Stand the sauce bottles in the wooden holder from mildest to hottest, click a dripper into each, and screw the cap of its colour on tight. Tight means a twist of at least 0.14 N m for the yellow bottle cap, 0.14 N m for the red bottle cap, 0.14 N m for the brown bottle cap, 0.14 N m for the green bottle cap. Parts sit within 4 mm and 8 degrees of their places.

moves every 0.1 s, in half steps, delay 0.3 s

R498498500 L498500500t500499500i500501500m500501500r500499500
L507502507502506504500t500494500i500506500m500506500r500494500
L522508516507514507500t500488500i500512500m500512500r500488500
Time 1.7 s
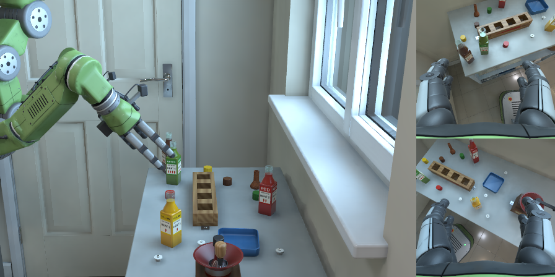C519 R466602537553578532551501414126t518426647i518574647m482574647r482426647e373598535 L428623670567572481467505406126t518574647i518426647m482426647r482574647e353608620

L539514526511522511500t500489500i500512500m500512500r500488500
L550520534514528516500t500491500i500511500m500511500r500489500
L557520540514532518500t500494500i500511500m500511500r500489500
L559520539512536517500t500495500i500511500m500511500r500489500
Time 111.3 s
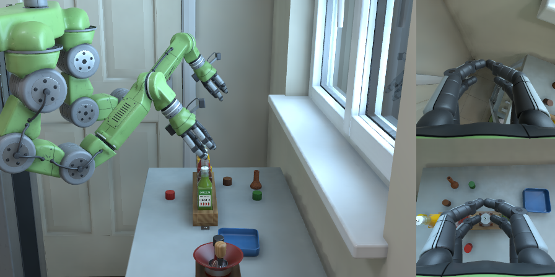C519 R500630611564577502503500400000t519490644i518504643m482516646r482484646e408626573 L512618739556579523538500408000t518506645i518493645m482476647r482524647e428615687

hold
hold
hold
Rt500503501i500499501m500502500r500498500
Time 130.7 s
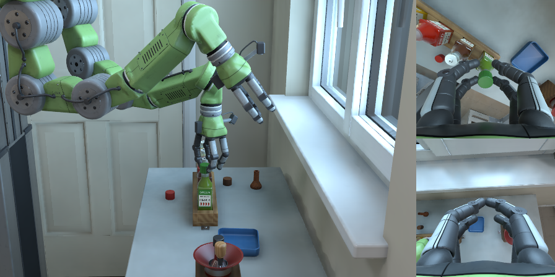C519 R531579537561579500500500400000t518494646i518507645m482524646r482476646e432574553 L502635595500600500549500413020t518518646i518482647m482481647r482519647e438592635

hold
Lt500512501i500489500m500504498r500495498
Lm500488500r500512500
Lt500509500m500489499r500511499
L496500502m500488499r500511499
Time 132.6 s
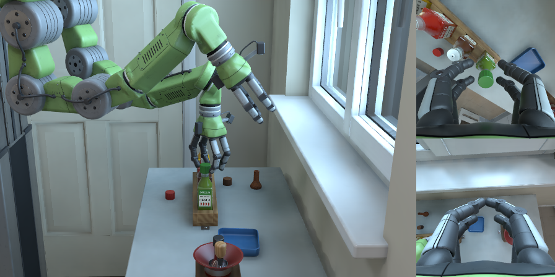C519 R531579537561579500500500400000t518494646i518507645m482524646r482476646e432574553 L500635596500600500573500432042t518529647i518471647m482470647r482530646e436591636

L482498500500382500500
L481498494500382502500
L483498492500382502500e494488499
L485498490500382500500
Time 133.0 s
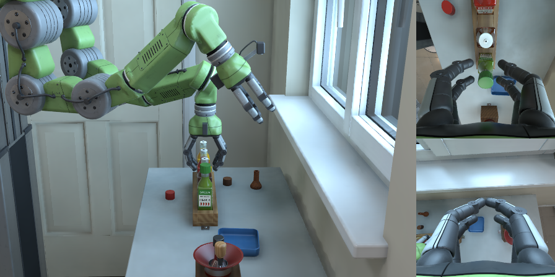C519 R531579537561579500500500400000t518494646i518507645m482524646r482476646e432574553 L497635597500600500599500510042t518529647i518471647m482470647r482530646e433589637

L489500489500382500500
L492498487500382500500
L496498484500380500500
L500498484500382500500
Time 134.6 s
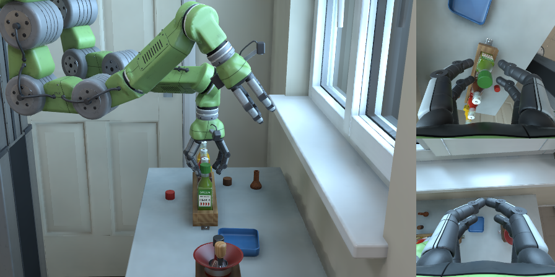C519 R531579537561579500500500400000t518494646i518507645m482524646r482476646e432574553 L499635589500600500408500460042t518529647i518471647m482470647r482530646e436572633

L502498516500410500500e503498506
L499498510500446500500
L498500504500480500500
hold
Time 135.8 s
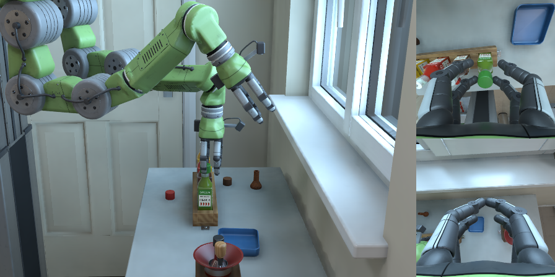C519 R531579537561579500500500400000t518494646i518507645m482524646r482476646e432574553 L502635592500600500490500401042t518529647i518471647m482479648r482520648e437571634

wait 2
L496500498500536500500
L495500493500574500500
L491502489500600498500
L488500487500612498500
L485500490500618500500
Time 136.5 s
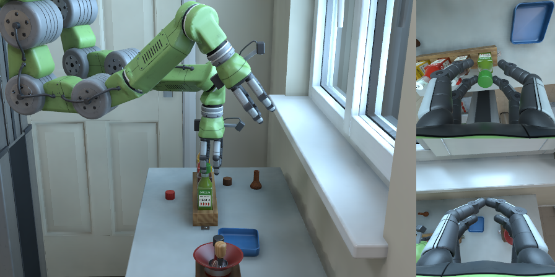C519 R531579537561579500500500400000t518494646i518507645m482524646r482476646e432574553 L502635592499600500481500402042t518529647i518471647m482480649r482520649e437572634

Re502498500 L483502492500620500500e494524497
L479502496498620500500
L480500500498620502500
L480500504500620502500
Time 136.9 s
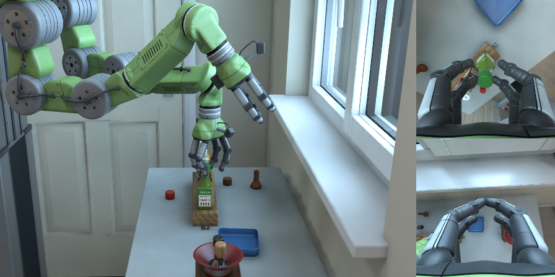C519 R531579537561579500500500400000t518494646i518507645m482524646r482476646e432574553 L500635589500600500418500443042t518529647i518471647m482480649r482520649e436574633

L481502508500618500500
L483502510500618500500
L486500514500620500500
L488500518500620502500
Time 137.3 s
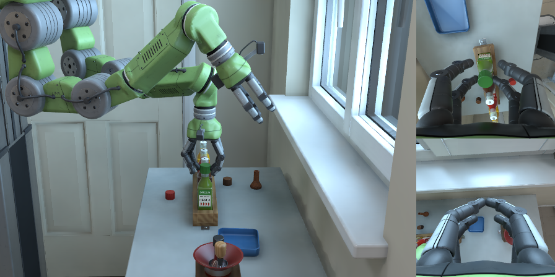C519 R531578537561579500500500400000t518494646i518507645m482524646r482476646e432574553 L497635588500600500401500516042t518529647i518471647m482480649r482520649e434579633

L490502519500618502500
L496502519500618502500
L498502520500620500500
L502500520500620500500
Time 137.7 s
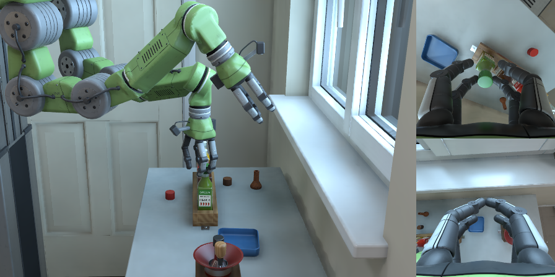C519 R531579537561579500500500400000t518494646i518507645m482524646r482476646e432574553 L494635591500600500458500591042t518529647i518471647m482480649r482520649e431584635

L506502519500620502500
L510502515500618502500
L514500512500618500500
L515500510500618500500
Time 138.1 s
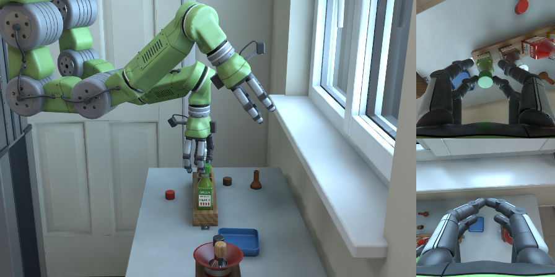C519 R531579537561579500500500400000t518494646i518507645m482524646r482476646e432574553 L494635595500600500542500591042t518529647i518471647m482480649r482520649e431588637

L515502506500618500500
L516502502500620500500
L516500498500620498500
L515500494500620498500
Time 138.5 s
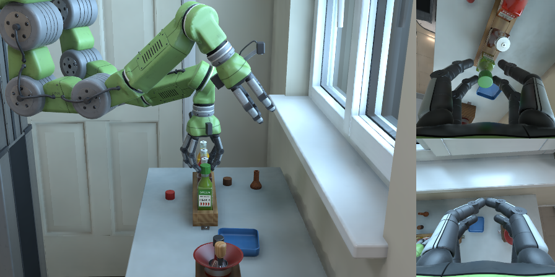C519 R531579537561579500500500400000t518494646i518507645m482524646r482476646e432574553 L497635597499600500596500528042t518529647i518471647m482480649r482520649e433590637

L513502492500616500500
L509500491500606500500
L507500491500590498500
L503500494500554498500
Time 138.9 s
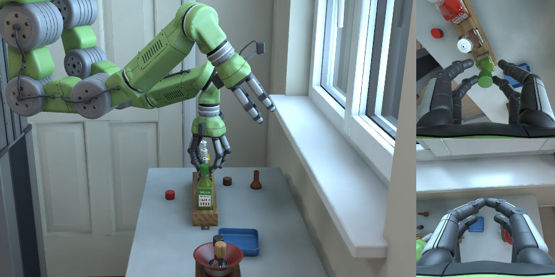C519 R531579537561579500500500400000t518494646i518507645m482524646r482476646e432574553 L500636596500600500583500445042t518529647i518471647m482480649r482520649e437592636

L500500500500520498500
hold
hold
Lm500511497r500489497
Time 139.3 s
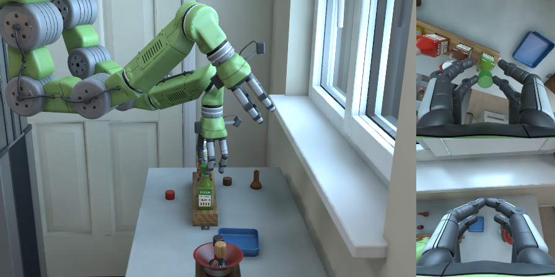C519 R531579537561579500500500400000t518494646i518507645m482524646r482476646e432574553 L502636594500600500535501406042t518529647i518471647m482480649r482520649e439592634

Lm500504499r500496499
Lm500499500r500501500
Lt500502500i500498500m500499500r500501500
Lt500503500i500497500m500498500r500502500
Lt500504500i500496500m500498500r500502500
Lm500497500r500503500
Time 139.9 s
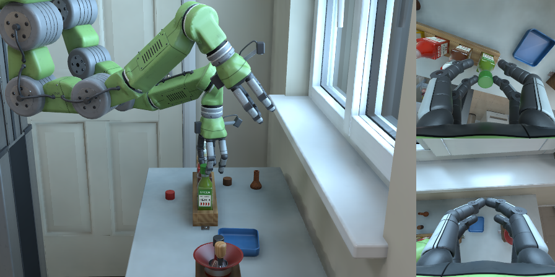C519 R531579537561579500500500400000t518494646i518507645m482524646r482476646e432574553 L502636594500600500533500406043t518529647i518471647m482479649r482522649e439593634

Lt500501500i500499500m500497499r500503499
L496498500498494500500t500498500i500502500m500495498r500505498
L495498505497468504500t500496500i500504500m500494498r500506498
L491500509495436509500r500504499
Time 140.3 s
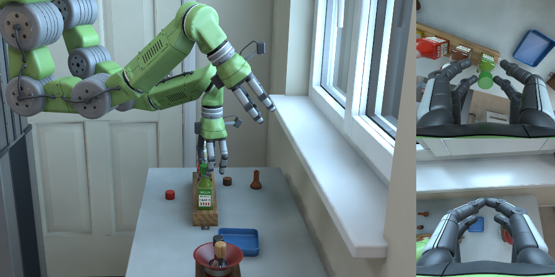C519 R531579537561579500500500400000t518494646i518507645m482524646r482476646e432574553 L502636594500600500534500406050t518533646i518467647m482476649r482524649e439593634

L487502512491410511500m500498499
L485502510488396514500
L485500506485392510500
L484500502485392508500
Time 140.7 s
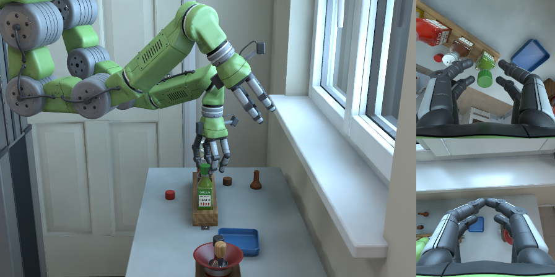C519 R531579537561579500500500400000t518494646i518507645m482524646r482476646e432574553 L501636595497600497561500421043t518530647i518470647m482471647r482529647e439592635

L484500500482392504500
L488500497482392500500
L489500495483392496500
L493500493483394494500
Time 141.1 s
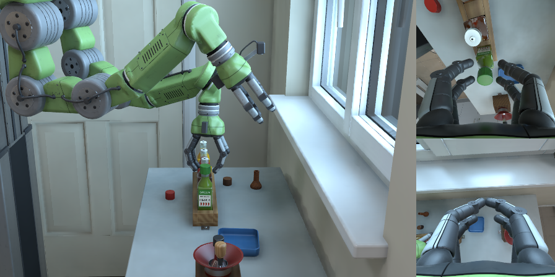C519 R531579537561579500500500400000t518494646i518507645m482524646r482476646e432574553 L498636595498599483599500487043t518529647i518471647m482471647r482529647e434593640

L495500493487404491500
L497498494489418491500
L498498498493450493500
L498498500
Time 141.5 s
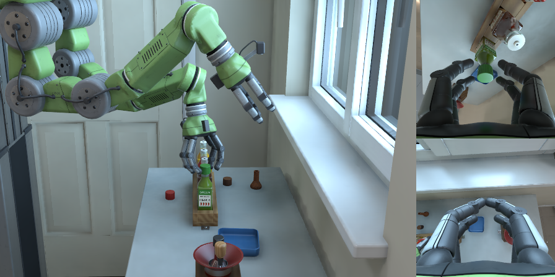C519 R531579537561579500500500400000t518494646i518507645m482524646r482476646e432574553 L497637594518596477580500560042t518529647i518471647m482471646r482529647e423597645

L498500502500498500500
hold
Lt500491500i500510500m500510500r500492500
Lt500481500i500511501m500511501r500489501
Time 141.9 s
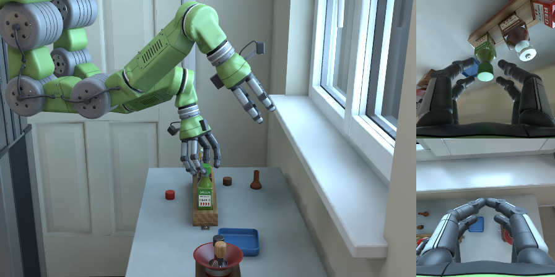C519 R531579537561579500500500400000t518494646i518507645m482524646r482476646e432574553 L497636593528594480558500581042t518529647i518471647m482471646r482529647e418599646

Lt500481500i500511501m500511501r500488501
Lt500486499i500513499m500512500r500488499
Lt500492499i500514498m500513498r500486498
Lt500490498m500512498
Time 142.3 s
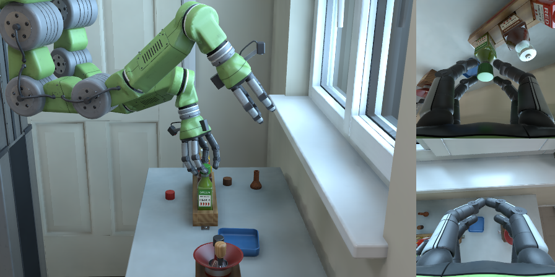C519 R531579537561579500500500400000t518494646i518507645m482524646r482476646e432574553 L497637593528594480558500581022t518516647i518479648m482479647r482522648e418599646

Lt500489496i500513496m500515495r500491498
Lt500487495i500516494m500516494r500487496
Lt499488494i500514495m500516494r500488496
Lt498489493i500512496
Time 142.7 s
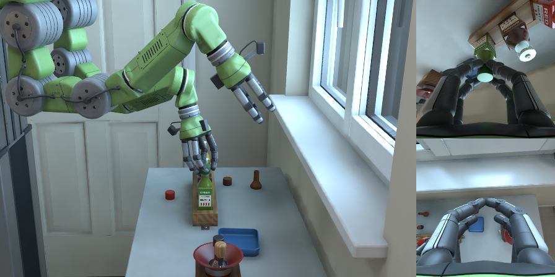C519 R531579537561579500500500400000t518494646i518507645m482524646r482476646e432574553 L497636593527594480558500581003t519507647i518488648m482487648r482512647e418599646

Lt497491493i499510497
Lt497496494i499508497
hold
hold
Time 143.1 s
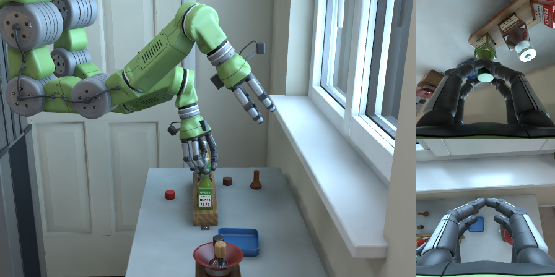C519 R531579537561579500500500400000t518494646i518507645m482524646r482476646e432574553 L497637593527594480558500581000t519503645i518492647m482488648r482512648e418599646

Re502498500 L498496502500522500500e508508501
L498496504500544500500t499502504
L501496506500560500500t499502506
L503498506500568500500t499500505
